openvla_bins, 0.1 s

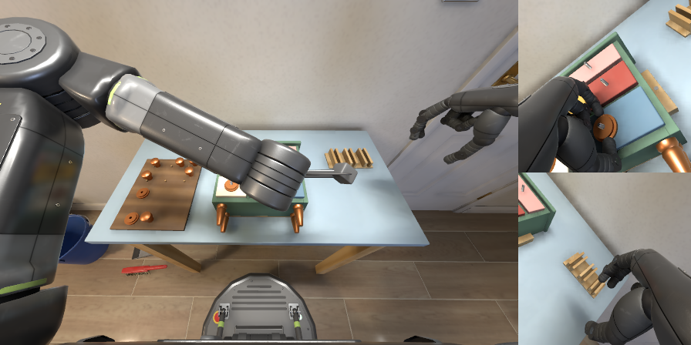R 343 -55 338, 0 60 80, -33 -75 57, 55, tips 15 12 125, 24 81 125, 6 82 125, -10 40 66, -22 39 59. L 42 35 435, 4 59 80, 0 80 -60, 19, tips 17 -23 107, 17 -69 108, 7 -45 63, -10 -43 56, -22 -42 51. Base. Head 0 46. Camera 467, 0 -60 -80

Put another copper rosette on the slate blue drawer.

128 128 128 128 128 128 145 128 128 128 128 128 128 128 128 128 128 128 128 128 128 128 128 126 125 128 128 128 69 128 130 128 128 125 128 128 128 131 128 130 130 128 128 128 128 128 128 128 128
